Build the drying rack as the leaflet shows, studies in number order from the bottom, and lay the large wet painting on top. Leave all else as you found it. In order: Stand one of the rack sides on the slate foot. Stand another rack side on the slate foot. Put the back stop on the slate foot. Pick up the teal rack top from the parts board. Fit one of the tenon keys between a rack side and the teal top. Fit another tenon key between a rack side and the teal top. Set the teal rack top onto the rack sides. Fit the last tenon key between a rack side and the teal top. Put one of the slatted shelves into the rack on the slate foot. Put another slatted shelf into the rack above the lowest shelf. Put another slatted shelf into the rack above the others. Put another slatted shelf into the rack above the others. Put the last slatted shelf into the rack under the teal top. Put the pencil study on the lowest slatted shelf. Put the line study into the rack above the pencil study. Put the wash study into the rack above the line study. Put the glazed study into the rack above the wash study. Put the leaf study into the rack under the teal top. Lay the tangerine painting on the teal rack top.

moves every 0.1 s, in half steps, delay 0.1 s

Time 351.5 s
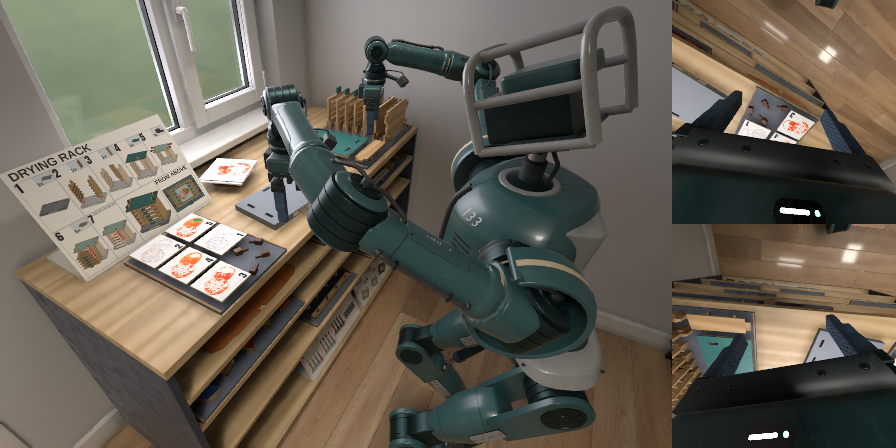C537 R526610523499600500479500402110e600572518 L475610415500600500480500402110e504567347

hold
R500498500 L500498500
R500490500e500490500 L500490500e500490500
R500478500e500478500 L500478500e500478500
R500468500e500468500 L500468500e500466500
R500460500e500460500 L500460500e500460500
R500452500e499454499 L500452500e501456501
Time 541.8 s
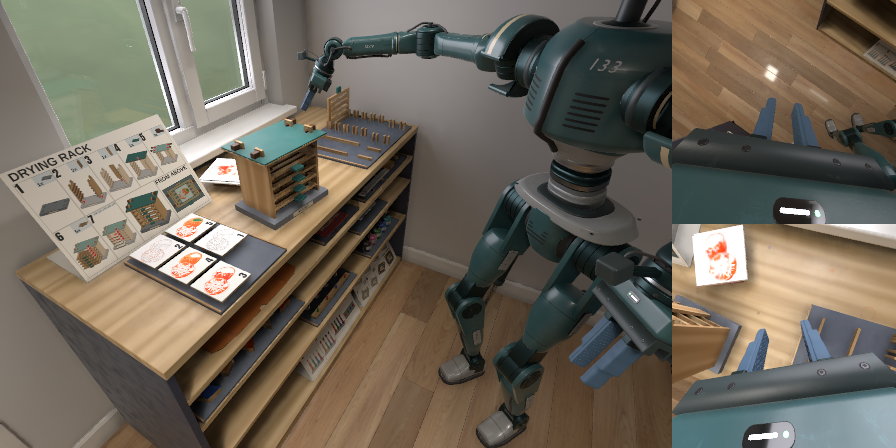C537 R469610573449586500502500600046e571558560 L578608313461591485513521597024e673555311

R501498501501500499500
hold
hold
B501500499
B507497491
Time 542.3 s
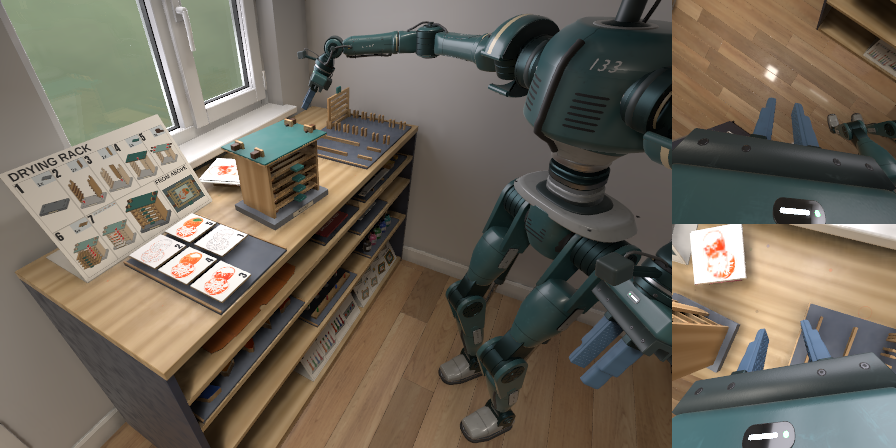C537 R470610574450586501501500600046e571558560 L578608313461591485513521597024e673555311

B517493478
B528487463
B538482450
B546478440
R499504501 B551476432
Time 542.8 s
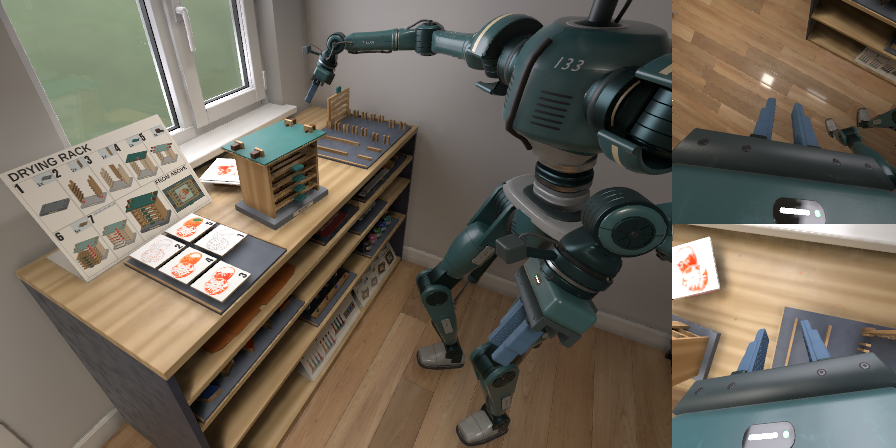C537 R473610595450586507514499599046e571558567 L548608323460591490524521595024e648555310

B554474427
B554473427
B553474429
B548477436
B542480444
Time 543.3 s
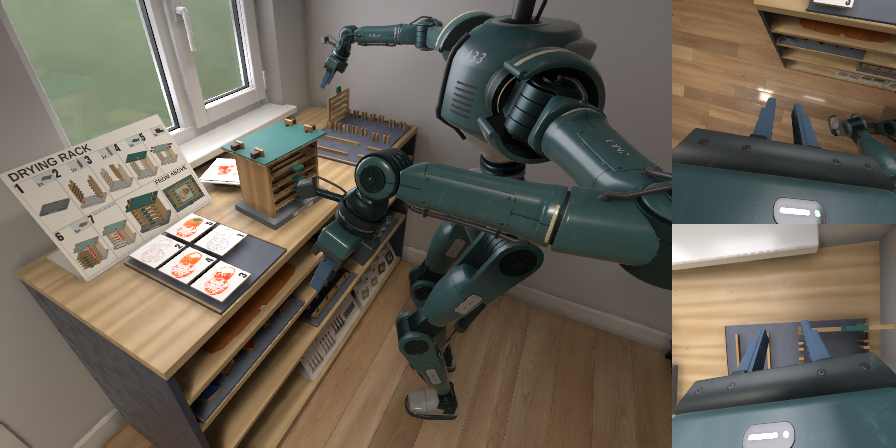C537 R487611639454586520539500592046e575558586 L488608358459591501549521585024e582555317

B534484454
B523490468
B513495483
hold
hold
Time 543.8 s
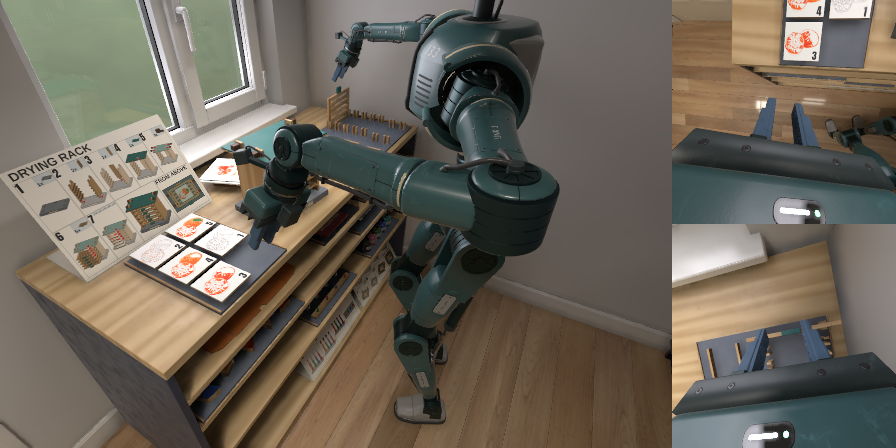C537 R498611659457586525550500586046e580558596 L464608379459591506559521578024e546555330

hold
hold
hold
hold
hold
R501506501
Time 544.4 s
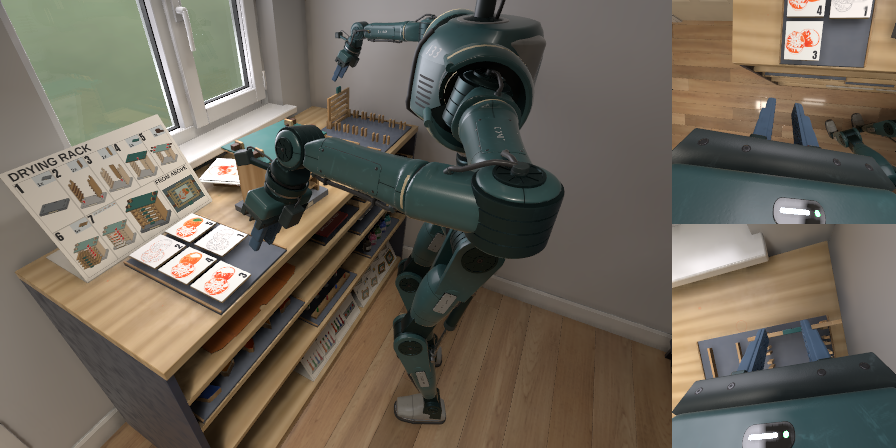C537 R498610658457586526550500586046e580558596 L464608378459591506559521578024e546555329

R503512503
R504522504
R506530505
R507536507
R506538505501502501500
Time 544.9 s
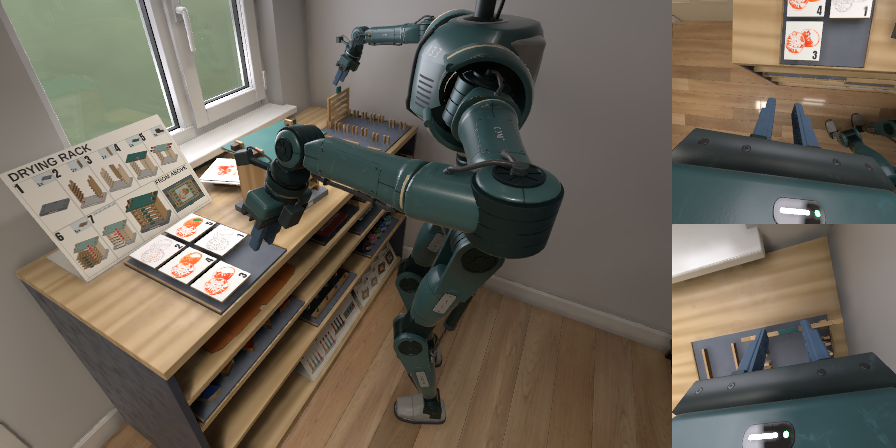C537 R499615659457586526550500586046e579559596 L464608378459591506559521578024e546555329

R503534503
R501528501500500500500
R501518501
R500512500
hold
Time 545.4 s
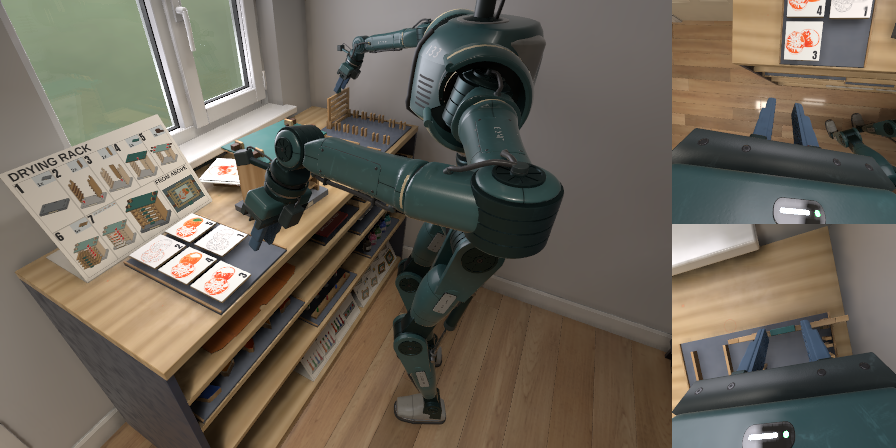C537 R500622660456586526551500586046e578560596 L464608378459591506559521578024e546555329

hold
hold
R500500500500500500460
R500500500500500500460
R500500500500500500460
R500500500500500500467
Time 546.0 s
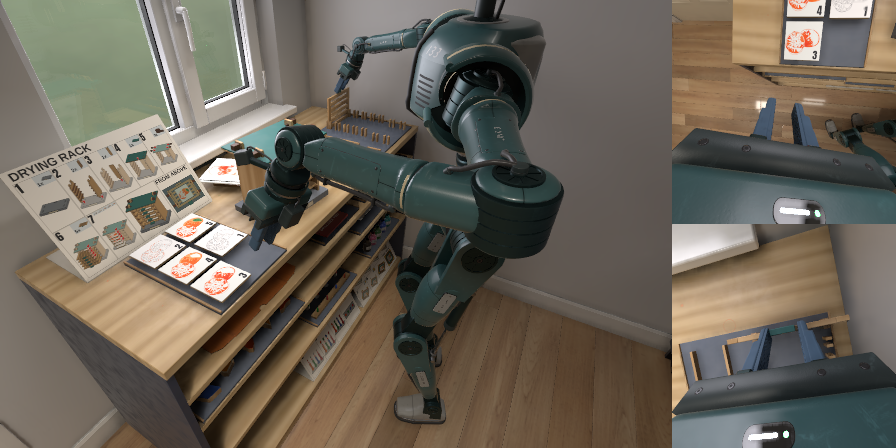C537 R500623660456586526551500586033e578561596 L464608378459591506559521578024e546555329

hold
hold
R500496500
R500490500
R500476500
R500460497500502500500
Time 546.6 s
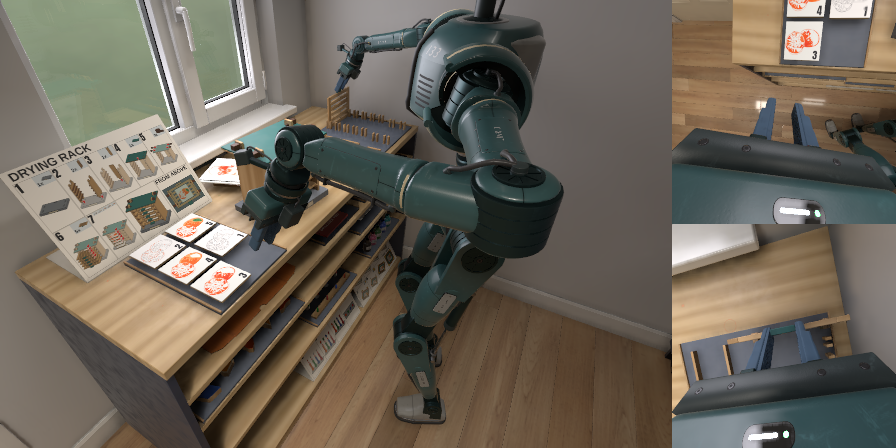C537 R500622660457586526551500586031e578560596 L464608378459591506559521578024e546555329

R495448485496510502500
R493444466490522502500
R487448443482540502500
R479458416472552504500
R472470399462558503500
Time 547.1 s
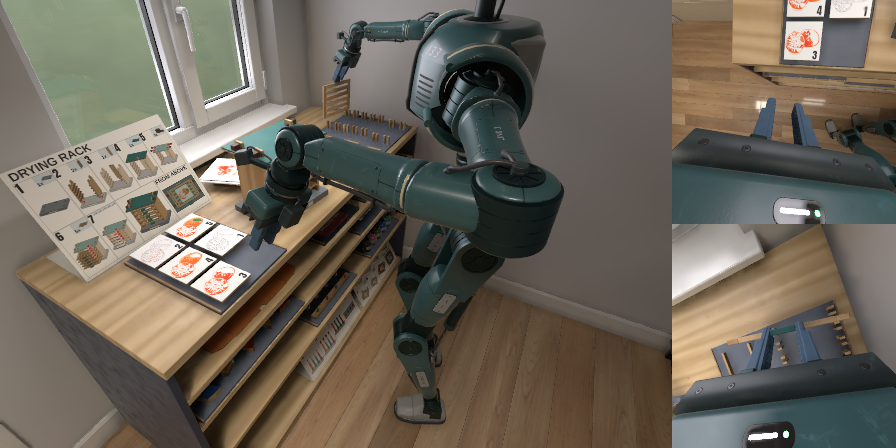C537 R498610653460588527564506577031e583556596 L464608378459591506559521578024e546555329

R469478388452558505500
R466480383445554507500
R466480383440546510500
R466480388438536511500
R466480391438528514500
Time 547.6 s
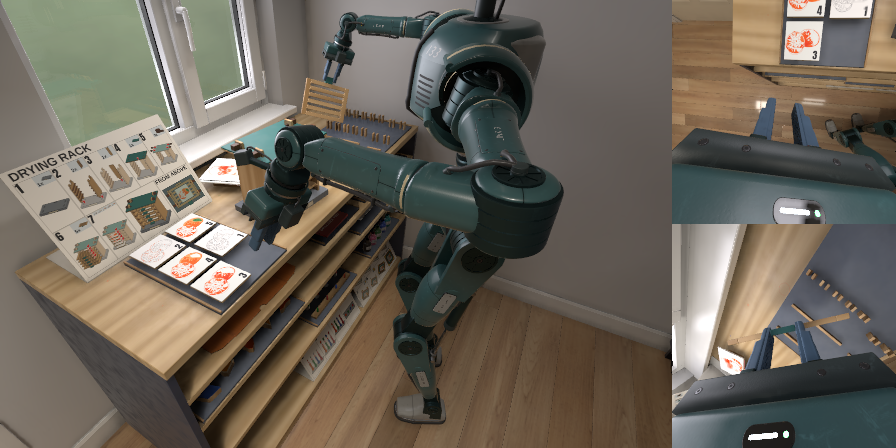C537 R490602621462593501590536524031e581556596 L464608378459591506559521578024e546555329

R468480395437522519500
R470478402440516521500
R470476408440512524500
R470474411443508527500
R470474414445504528500
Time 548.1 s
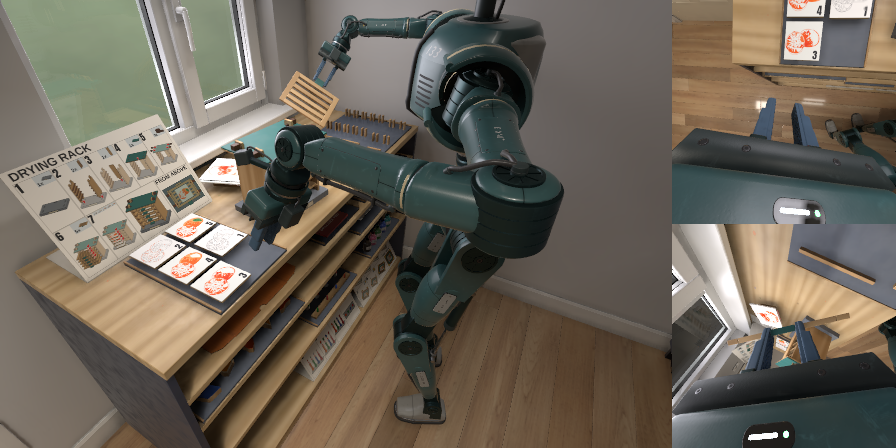C537 R482597595444574461583554484031e584555596 L464608378459591506559521578024e546555329

R472474418445500531500
R474474425448502531500
R477472430449508529500
R481472432449516524500
R484470437448526515500
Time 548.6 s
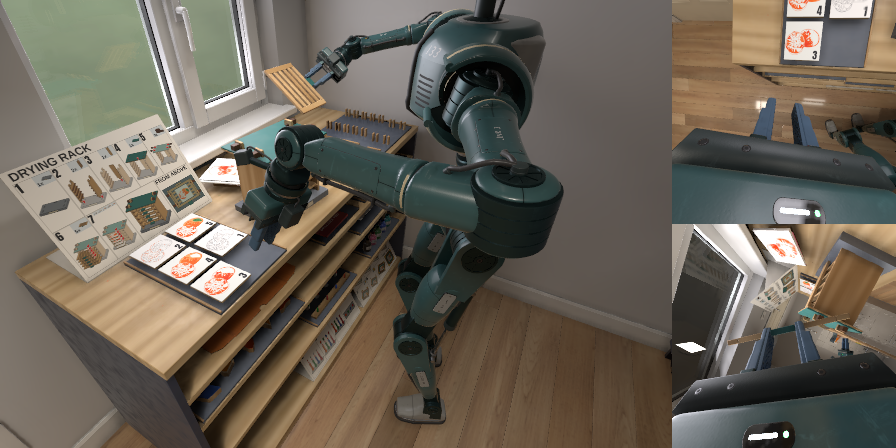C537 R475589573428531438566559453031e586555596 L464608378459591506559521578024e546555329

R487474443448530507500
R491476451449528500500
R495478458452526497500
R497480459452524497500
R497482459452520497500
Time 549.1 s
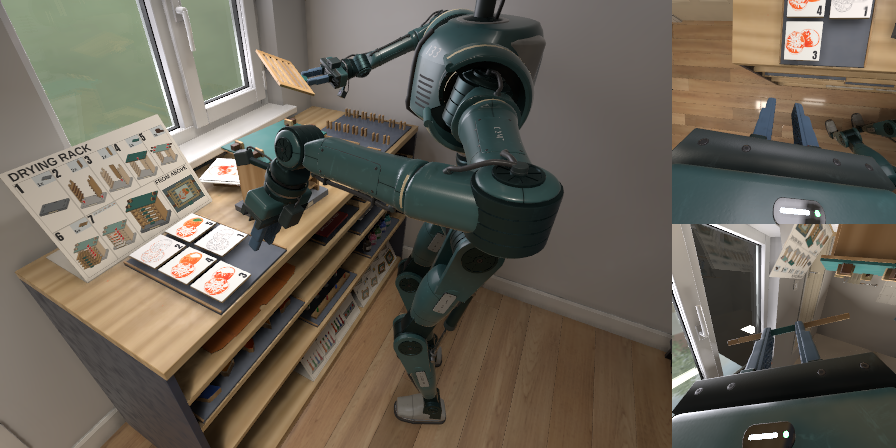C537 R472583559413503451547530417031e589554596 L464608378459591506559521578024e546555329

R495480458452518497500
R495478455447518495500
R496478451439516496500
R496476445433516496500
R496476439425514494500e452538500
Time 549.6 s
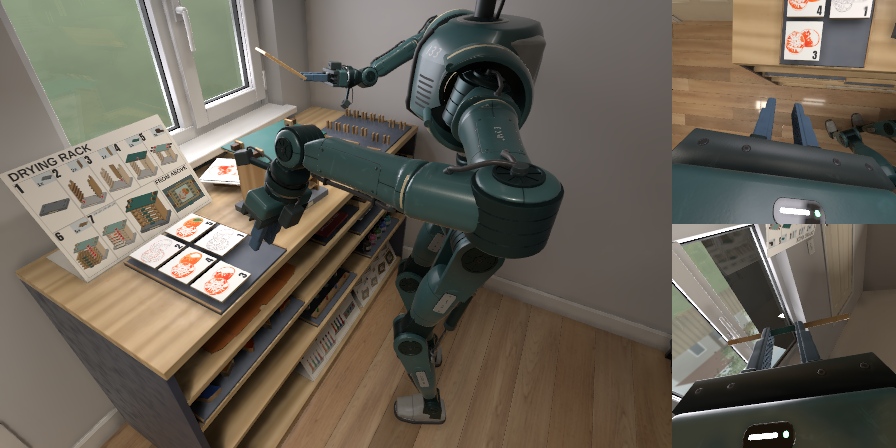C537 R472577546406486469533482407031e586557596 L464608378459591506559521578024e546555329

R494474435419510494500
R495472428413504497500
R496474427412498499500
R496472427411492500500
R496474427414488503500
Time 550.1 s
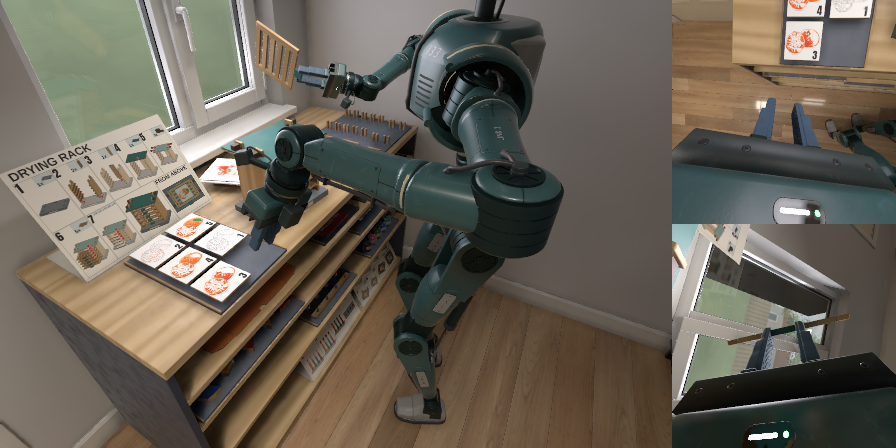C537 R470570528404475490527419447031e570571594 L464608378459591506559521578024e546555329

R498476425415486507500e423574454
R498482428417484511500
R498494434422488518500
R500514441426494522500
R502532448429500525500e461596397
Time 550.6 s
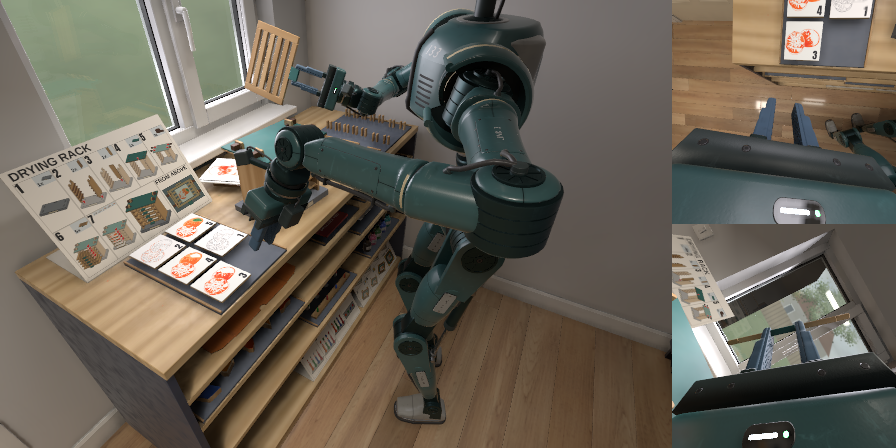C537 R470566511407464501536408515031e551593579 L464608378459591506559521578024e546555329

R503548446429500525500e471588390
R503560443429494525500e483574390
R501568439426486522500e495562398
R500570438427474521500e502544418
R500566441433464520500e503528440
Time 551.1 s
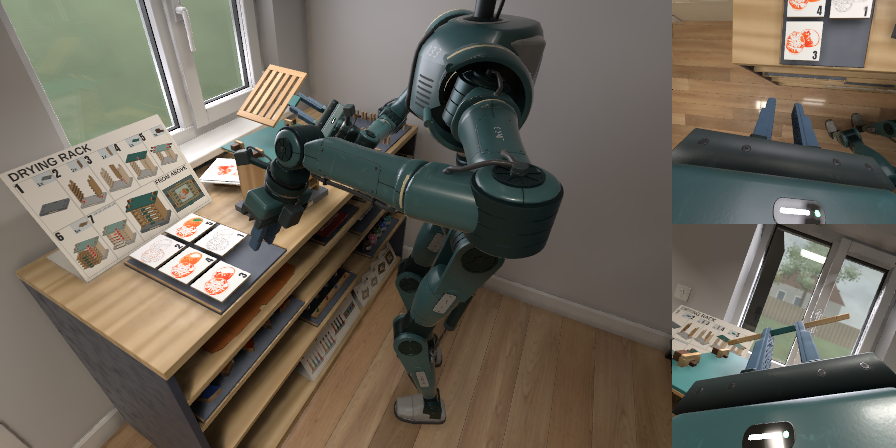C537 R470582494415454527549453573031e545615551 L464608378459591506559521578024e546555329

R499558445443460518500e503516464
R499546453457462515500e500508479
R500534465471468514500
R499524475479474511500
R499514483489484506500
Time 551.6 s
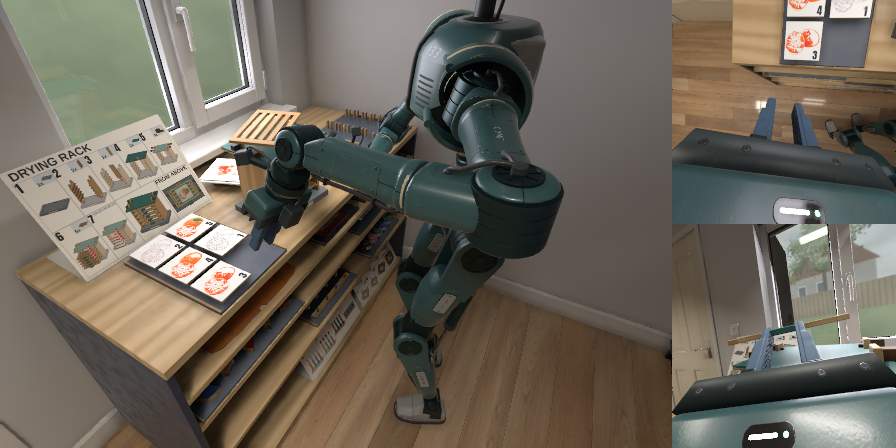C537 R470595482415451519524495597031e545620541 L464608378459591506559521578024e546555329

R500508492494492503500
R501502496497496503500
hold
R500500500
hold
B499501499
B498503496
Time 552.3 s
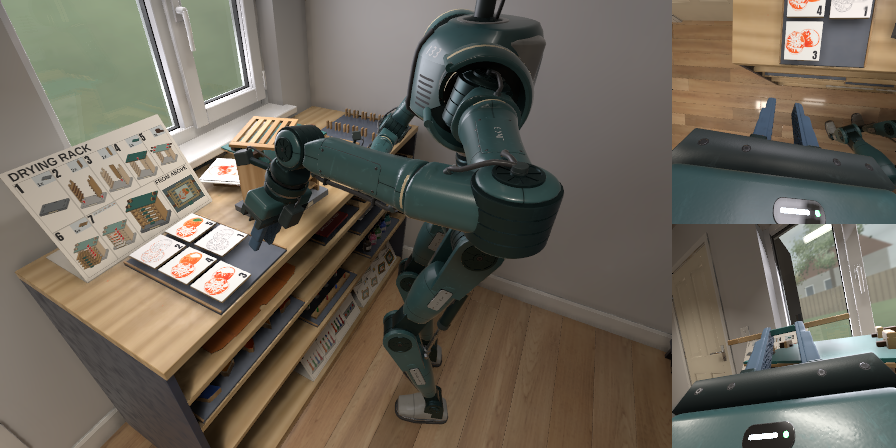C537 R470597480415450515518500598031e545620541 L464608378459591506559521578024e546555329

B496508492
B494513486
B492517481
B490521476
B488525472
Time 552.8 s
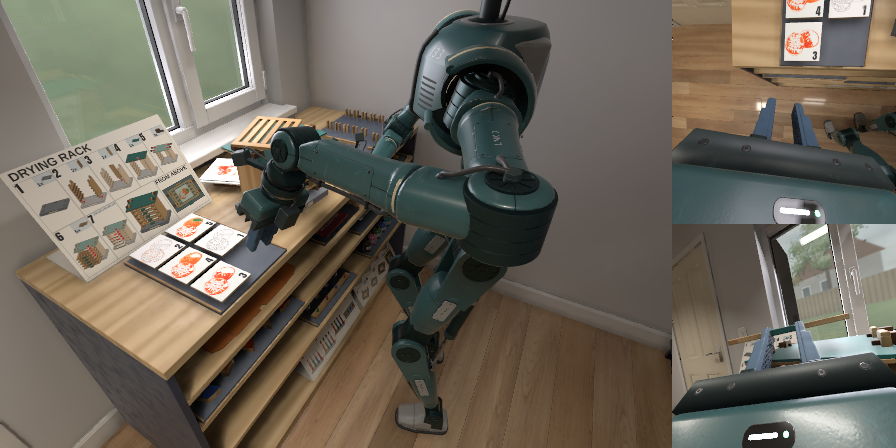C537 R473597479416450519522500598031e550620537 L463608378459591508562521576024e543555326

B486529468
B485532465
B484534462
B483536460
B483537458
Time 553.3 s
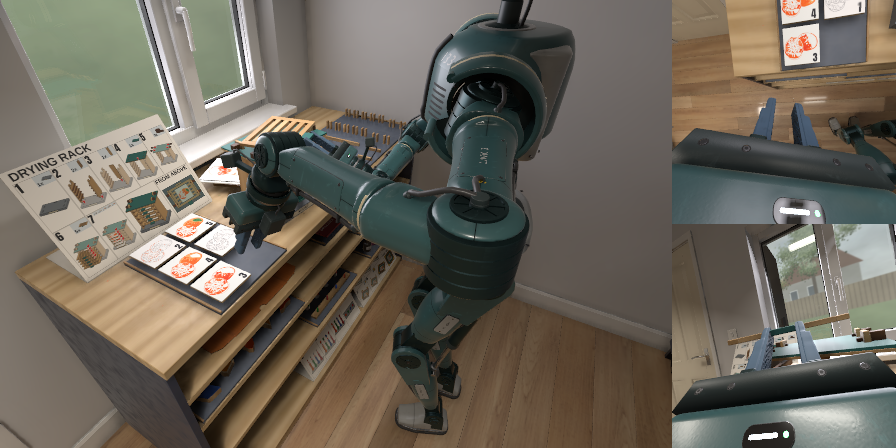C537 R479597475418450528532500595031e564620523 L458608376460591512570521569024e531555314

B482539457
B482539457
B482539457
B483537458
B484535460
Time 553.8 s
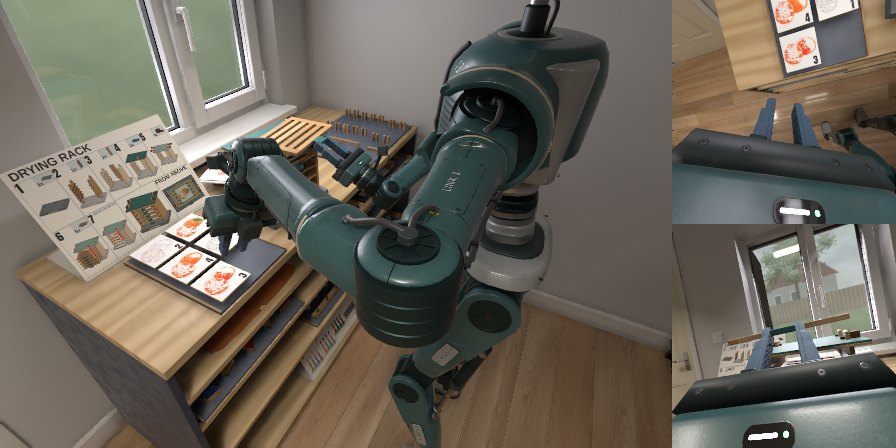C537 R489597469424450542548500588031e579620503 L451608374463591519580521556024e513555302

B484534462
B485532465
B487528469
B488524473
B490521476
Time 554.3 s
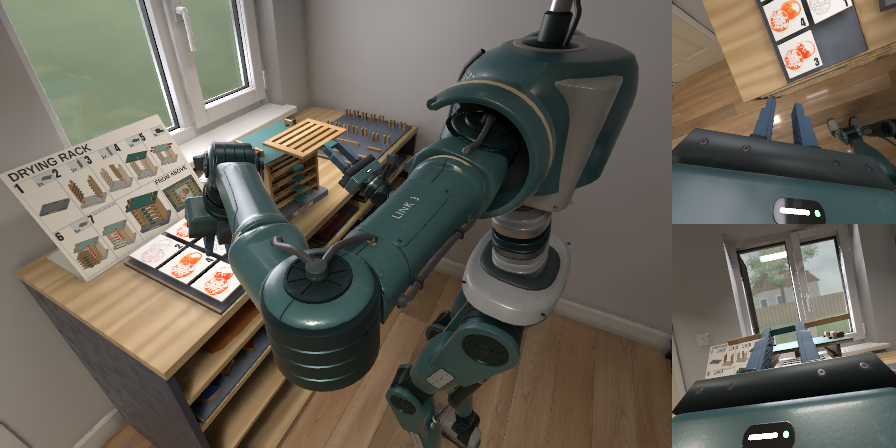C537 R495597462431450551560500580031e589620484 L445608374466591524587521544024e497555294

B492517481
B494512486
B496507491
hold
hold
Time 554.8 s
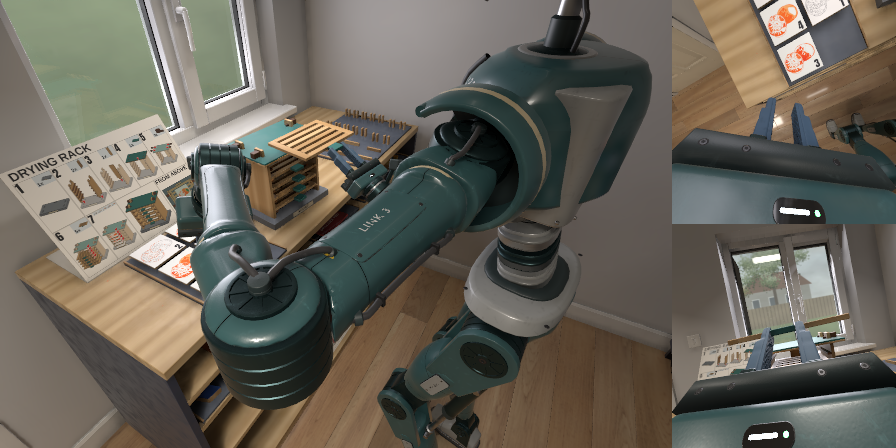C537 R498597459434450556565500576031e594620475 L442608375468591526590521538024e489555291

hold
R506510497504498504500
R511522494507494507500
R517542491512492511500
R522558488513490512500
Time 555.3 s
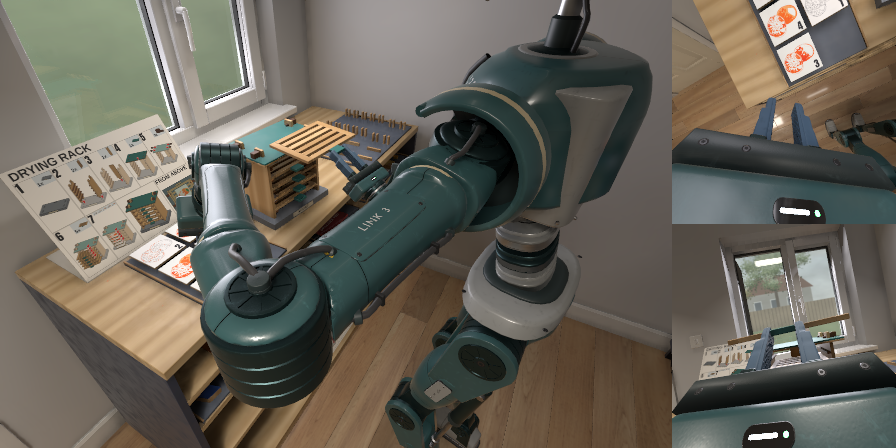C537 R499599459434447553563499577031e595620475 L442608375468591526590521538024e489555291

R518570486512494508500
R508572491504500501500e495510479
R494552500495506493500
R485530511489510488500
R482506516488510489500
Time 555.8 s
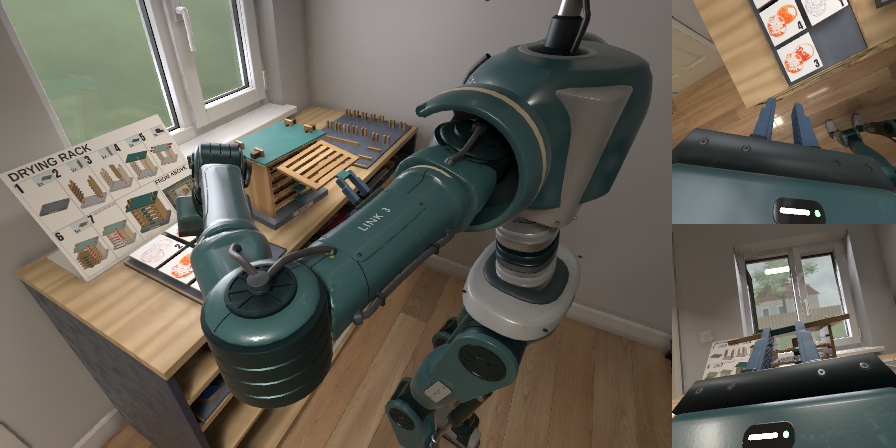C537 R502616457435441548561497579031e595622472 L442608375468591526590521538024e489555291

R484490518490506493500
R488484516491504498500
R492486512
R496492504499500501500
hold
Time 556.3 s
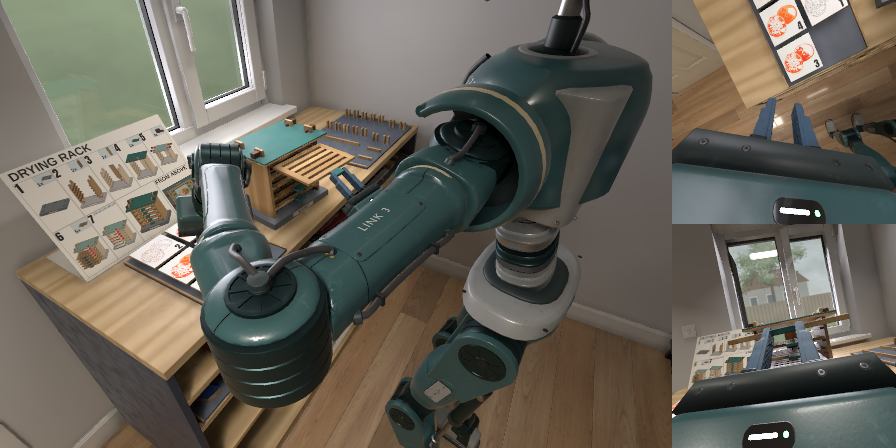C537 R499615461435450557566500576031e594622470 L442608375468591526590521538024e489555291

hold
R499500501500500500500
R497500503497500500500
R493498505494502500500
R490498505
R490498505
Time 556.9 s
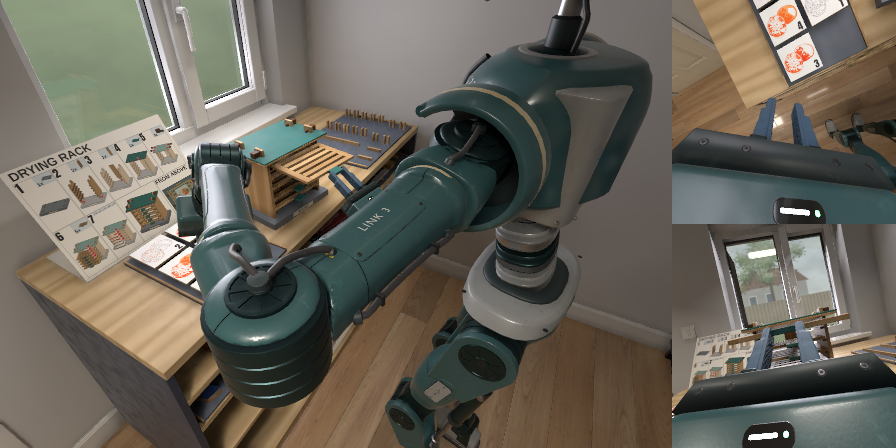C537 R498614461435451558566502575031e594622470 L442608375468591526590521538024e489555291

R490498505
R489500503
R490500505
R490498508
R492498509499498501500
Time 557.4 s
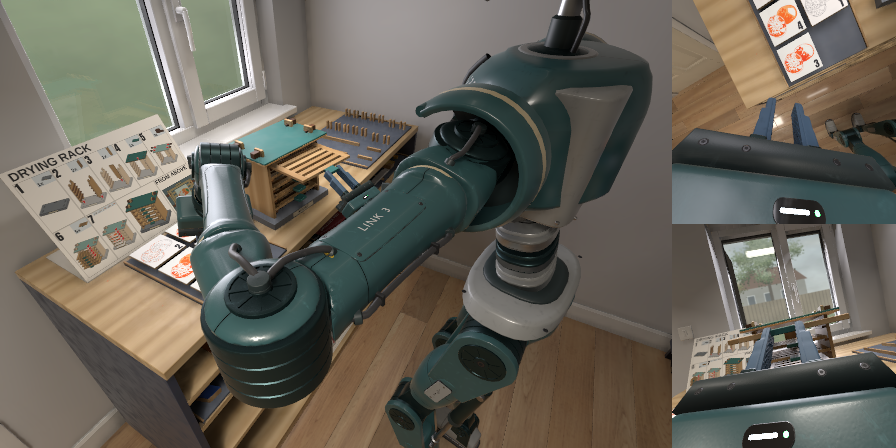C537 R495614463435451559566503575031e592622469 L442608375468591526590521538024e489555291

R495500509
R496500510500496500500
R498500509
R499500507501496501500
R499500504
